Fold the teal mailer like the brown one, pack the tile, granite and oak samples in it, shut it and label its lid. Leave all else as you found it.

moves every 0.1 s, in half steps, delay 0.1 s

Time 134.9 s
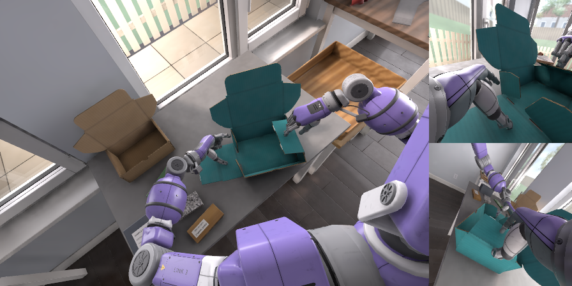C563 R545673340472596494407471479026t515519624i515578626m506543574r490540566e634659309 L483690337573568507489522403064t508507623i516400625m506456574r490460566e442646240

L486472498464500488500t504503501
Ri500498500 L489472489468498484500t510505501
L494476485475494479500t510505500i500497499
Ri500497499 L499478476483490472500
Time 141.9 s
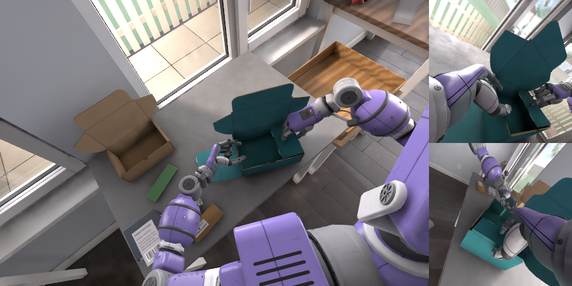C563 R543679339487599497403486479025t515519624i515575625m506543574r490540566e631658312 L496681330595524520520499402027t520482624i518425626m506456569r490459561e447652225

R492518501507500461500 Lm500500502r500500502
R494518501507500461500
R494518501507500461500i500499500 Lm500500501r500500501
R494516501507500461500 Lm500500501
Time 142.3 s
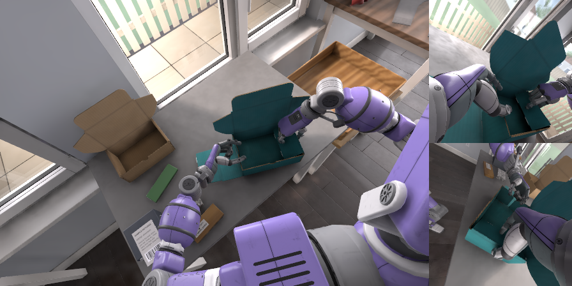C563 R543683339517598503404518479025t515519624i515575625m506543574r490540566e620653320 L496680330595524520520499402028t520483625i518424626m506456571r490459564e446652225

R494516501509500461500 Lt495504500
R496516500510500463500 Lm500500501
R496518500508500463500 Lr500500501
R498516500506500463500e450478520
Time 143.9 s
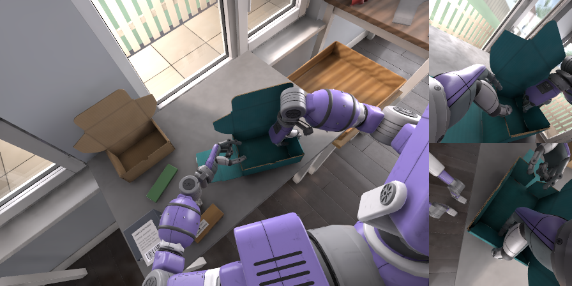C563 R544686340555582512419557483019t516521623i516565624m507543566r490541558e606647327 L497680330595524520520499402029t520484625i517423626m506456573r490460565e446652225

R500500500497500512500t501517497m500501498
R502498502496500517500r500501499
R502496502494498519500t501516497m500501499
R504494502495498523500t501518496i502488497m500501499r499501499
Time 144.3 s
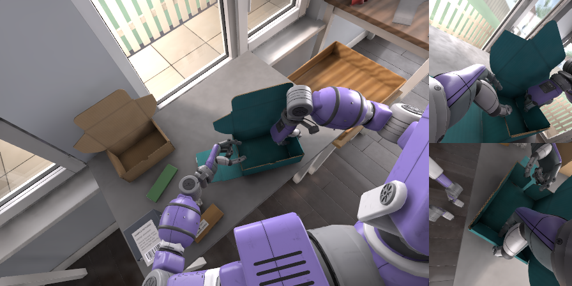C563 R544686340549587511415550482013t516525623i516563624m507544564r490542557e610646327 L497680330595524520520499402029t520484625i517423626m506456573r490460565e446652225

R506494501493500527500t501518496i502488497
R506492501492500531500i502487496r500501499
R508492501492500533500t501516495i502486495
R510492503492500535500t501516495i502486495
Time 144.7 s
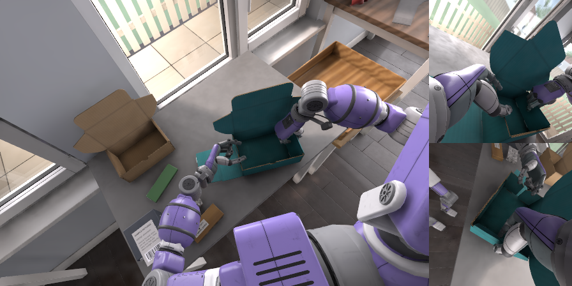C563 R545684340529595506407530480007t516530623i516560624m507545563r490543556e622649323 L497680330595524520520499402029t520484625i517423626m506456573r490460565e446652225

R513492505492500537500
R513494505492500537500i502485495
R513496505492500535500i502483494
R511504505495500525500t502511497i503481494
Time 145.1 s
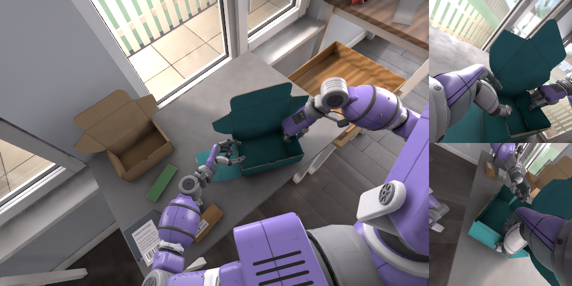C563 R546683340507600501402507479003t515535622i516562624m507545563r490543556e630652318 L496680330595524520520499402029t520484625i517423626m506456573r490460565e446652225

R509512505
R504510504i503479492
R502504502500500500500
hold
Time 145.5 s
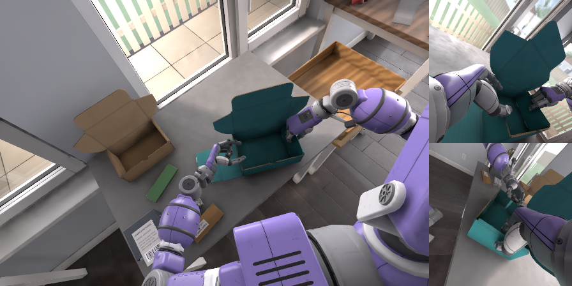C563 R546684340495600499402495479002t515536622i515562625m507545563r490543556e634654314 L496680329595524520520499402029t520484625i517423626m506456573r490460565e446652225

R504504504
R502502504t501507498i502486495
R502496504500500496500t501502500i501496499
R500490502t500499500i500501500
R496492502t500499500
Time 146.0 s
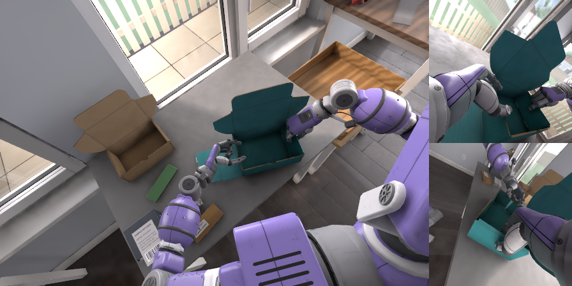C563 R546684340496600499402495479003t515536622i515563625m507545563r490543556e634653314 L496680330595524520520499402029t520484625i517423626m506456573r490460565e446652225

R494496501502500496500t500498500i500500499
R492502501503500490500t500498499i500500499
R490504499504500481500t500494500i500504499m500499502r500499502
R486506500505500473500t500488501i500509500m500499506r500498506
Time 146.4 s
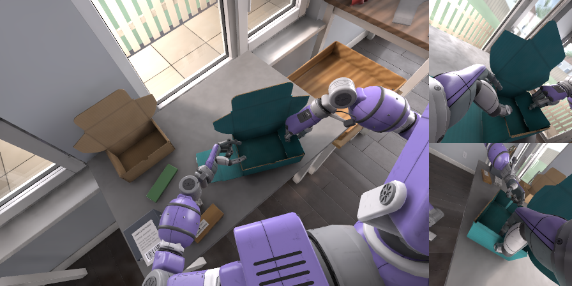C563 R546683340501600500402501479009t515531623i515566625m507545563r490543556e631652317 L497680330595524520520499402029t520484625i517423626m506456573r490460565e446652225

R486508498506500465500t500486501i500510500r500497507
R486510500508500463500t500491501i500507500m500500506r500498506
R488512499510500463500t500498500i500504500m500500506r500499504
R490514499508500463500t500502501r500500503
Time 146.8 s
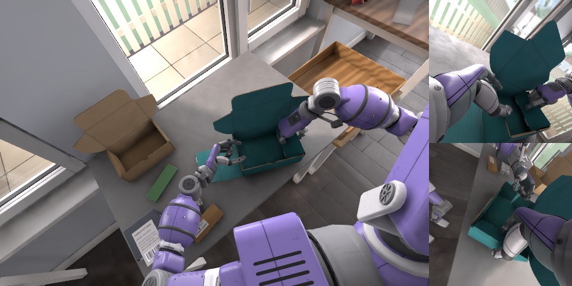C563 R544684340521598504405522479027t515518624i515576625m507544569r490540563e623650322 L496680330595524520520499402029t520484625i517423626m506456573r490460565e446652225

R490514499507500461500i500500501
R492514499507500461500i500499501
R494512501508500465500t500503499
R498508500505500477500t501510498i501493499m500500499r500500499
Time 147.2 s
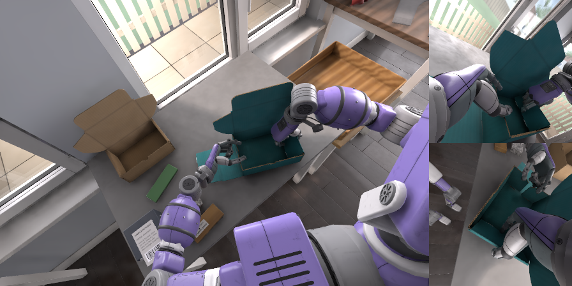C563 R543686340550586510416551482027t515518625i515577626m507544574r490540566e608646327 L496680330595524520520499402029t520484625i517423626m506456573r490460565e446652225

R498504500503500488500t501512498i501493499m500500497r500500497
Rt501512499i501492499
Rt500512498m500500497r500500497
Ri500494499m500500497r500500497
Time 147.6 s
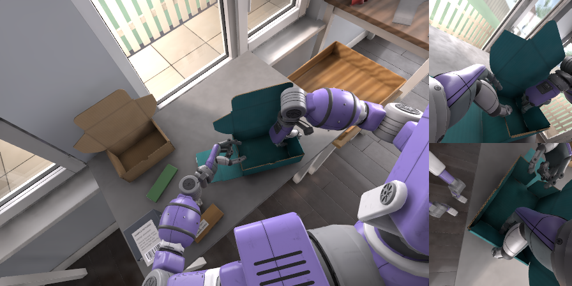C563 R544687340557581512420558483022t516521624i516572625m507544571r490540563e606645328 L497680330595524520520499402029t520484625i517423626m506456573r490460565e446652225

Rt500510498i500496499m500500497
Rt500506500i500499500m500500497r500500497
Rt500504500i500502500m500500497
Rt500509499i500499500r500501499
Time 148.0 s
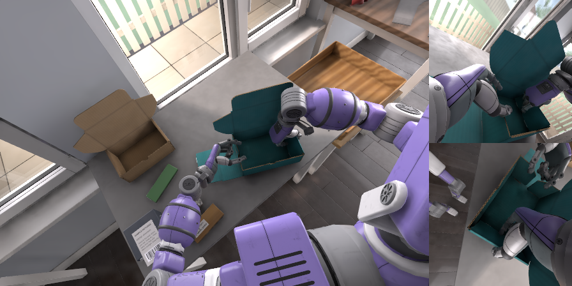C563 R544687340556582512420558483021t515521624i515571625m507544567r490540560e606645328 L497680330595524520520499402029t520484625i517423626m506456573r490460565e446652225

R498500500500500502500t501520496i501489498m499500500r500502500
R502496502498500504500t502521495i502488497m500500501
R504494502497500508500t502522494i502485496
R504494500495500513500t501519495i502484496
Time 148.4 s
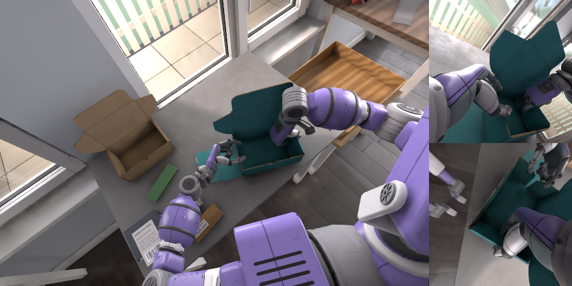C563 R545686340555583512419556483013t516528623i516568624m506544566r490542559e608646328 L497680330595524520520499402029t520484625i517423626m506456573r490460565e446652225

R504494500496500517500t501517496i502483496
R504494502496498519500t501518495i502482495
R506494503495500523500t502520494i502481494
R508492503495500525500t502520494i502480493
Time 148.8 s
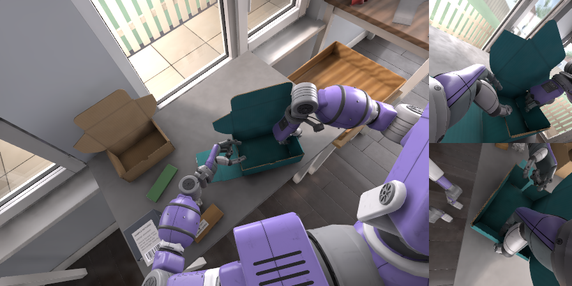C563 R545685340544590510413545481006t515533623i516565624m507544567r490542559e615647326 L496680330595524520520499402029t520484625i517423626m506456573r490460565e446652225

R510492503493500529500t503521492i504479492m500500499
R510494503494500531500t503521492i504477491
R510496503492500535500t503521492i504475490r500500499
R510496503492500537500i504474489
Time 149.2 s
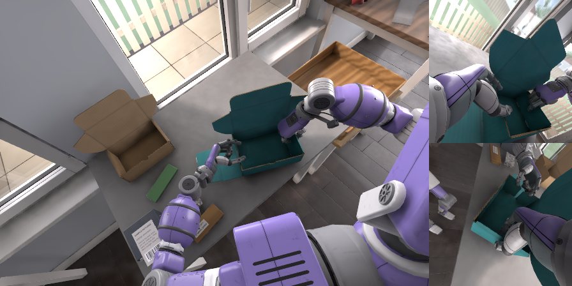C563 R546684340524597505405524480001t516537622i516564624m507544566r490542559e625650321 L496680330595524520520499402029t520484625i517423626m506456573r490460565e446652225

R508496503493500539500t503521491i505472488m500501499
R508498503492500535500t503521491i505471488
R506504503495500525500t504522490i506470486
R502510504t503523490i505468485r500500499
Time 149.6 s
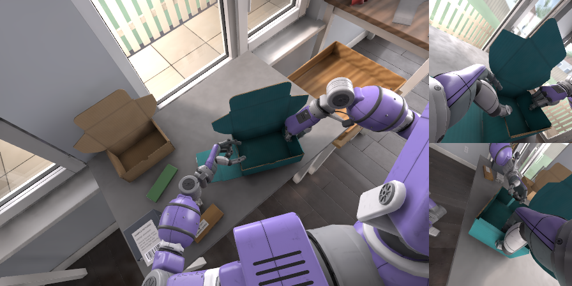C563 R547683340500600500402501479000t516540622i516563625m507545565r490542558e633653316 L496680330595524520520499402029t520484625i517423626m506456573r490460565e446652225

R500510502498500504500t503524489i505467483m500500499
Rt503525488i506466483r500501499
Rt504527487i506466482
hold
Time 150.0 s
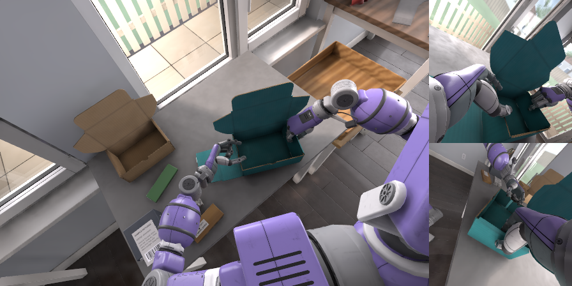C563 R547684340495600499402495479000t516539622i516562625m507545564r490543557e634654314 L497680330595524520520499402029t520484625i517423626m506456573r490460565e446652225

Rt504529486i507465481m500500499
hold
hold
R496500502
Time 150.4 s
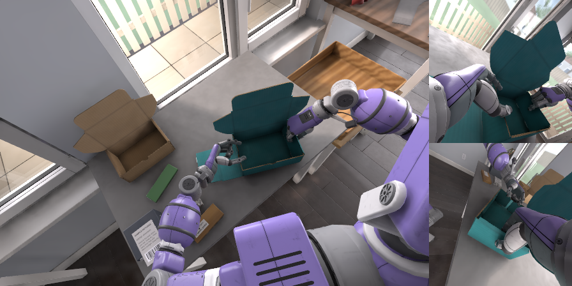C563 R547684340495600499402495479000t516540622i515562625m507545563r490543557e634654314 L497680330595524520520499402029t520484625i517423626m506456573r490460565e446652225

hold
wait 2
R498508500t503523490i506471486r500500499
R496514500t503519493i505475489
R496520500t502516494i504478491
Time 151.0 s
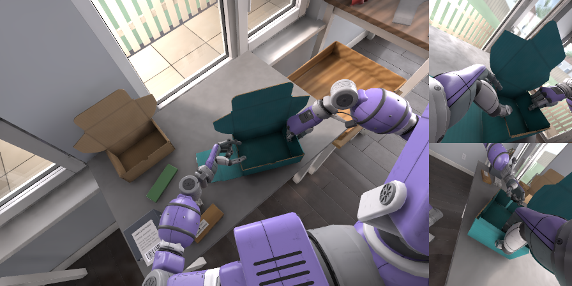C563 R547685340495600499402495479000t516539622i515561625m507545563r490543556e634654314 L497680330595524520520499402029t520484625i517423626m506456573r490460565e446652225

R498526500t502513495i504481492
R498530502t502513495i503483493
R500534500t501514495i502486495
R500536500i501488496
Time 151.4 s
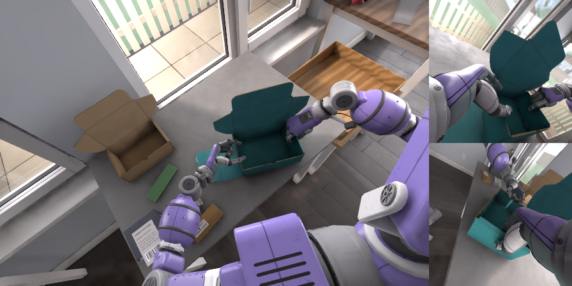C563 R546686340494600500402494479001t516536623i516559624m507545561r490543556e634655313 L496680329595524520521499402029t520484625i517423626m506456573r490460565e446652225

R502540502t501514496
Ri502490497
hold
Rt500514495
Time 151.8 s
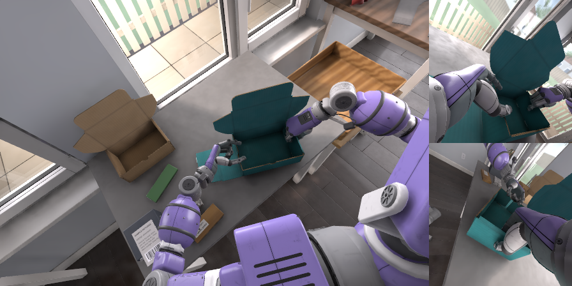C563 R546686340494600500402494479002t516535623i516558623m507546560r490543556e634655313 L496680329595524520521499402029t520484625i517422626m506456573r490460565e447652225

hold
hold
Ri500492498
R504538502t500514496
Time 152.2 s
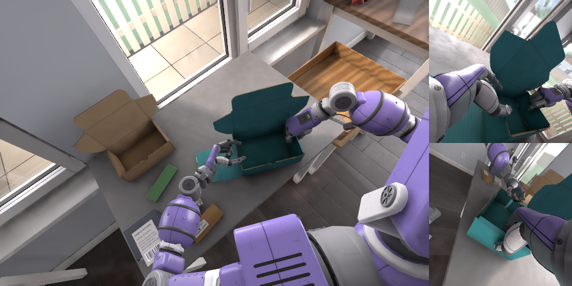C563 R546686340494600501402494479002t516534623i517557623m507545559r490543556e634655313 L496680329595524520521499402029t520484625i517422626m506456573r490460565e446652225

R504540502i501493498
R506542501
R506542501
R506542501
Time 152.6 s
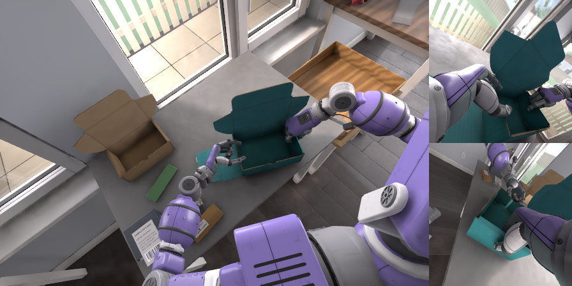C563 R546686340494600501402494479002t516534624i517556623m507545559r490543556e634655313 L496680329595524520521499402029t520484625i517422626m506456573r490460565e447652225

hold
hold
R506546501
R506548501
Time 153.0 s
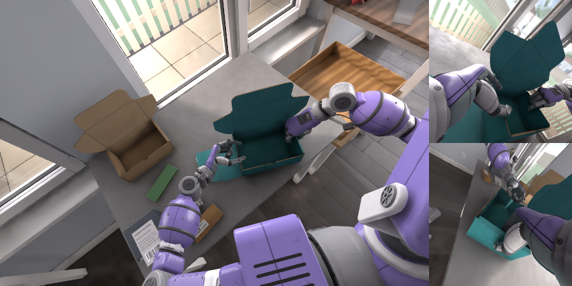C563 R546686340494600501402494479002t516534624i517556623m507545559r490543556e634655313 L496680329595524520521499402029t520484625i517422626m506456573r490460565e446652225

hold
hold
hold
hold
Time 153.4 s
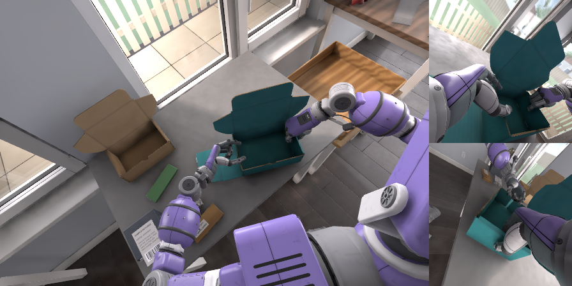C563 R545686340494600502402495479002t516533624i517555623m507545559r490543556e633655313 L496680329595524520521499402029t520484625i517422626m506456573r490460565e446652225

hold
hold
hold
R508534501
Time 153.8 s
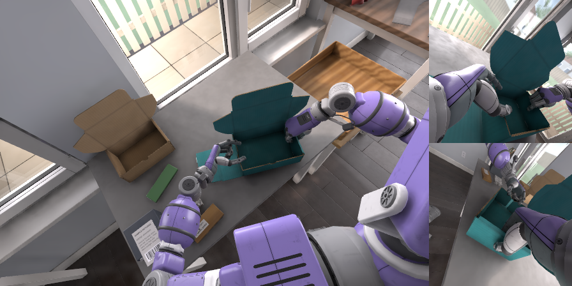C563 R545686340494600502402495479002t516533624i517555623m507545559r490543556e633655313 L496680329595524520521499402029t520484625i517422626m506456573r490460565e446652225

R506522499t502525491i502486494m500500505r500500501
R506514499t504536482i505475486
R506508499t504537481i505474485
R504506500t505537481i506473484m499499503
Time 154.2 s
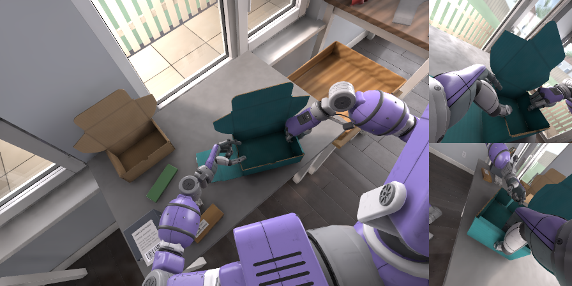C563 R546686340495600501402496479000t516535624i517554623m507546560r490543556e634655314 L496680329595524520520499402029t520484625i517423626m506456573r490460565e446652225

Rr500500499
Ri506472484m500499502
hold
hold
R502514500
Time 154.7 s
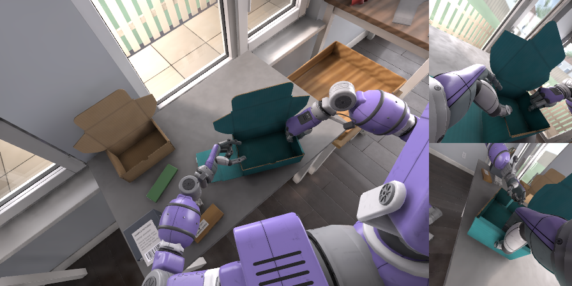C563 R546686340495600500402495479000t516536624i517554623m507546561r490543556e634654314 L496680330595524520520499402029t520484625i517423626m506456573r490460565e446652225

R502520500
R502526500
R502532500
R504536500
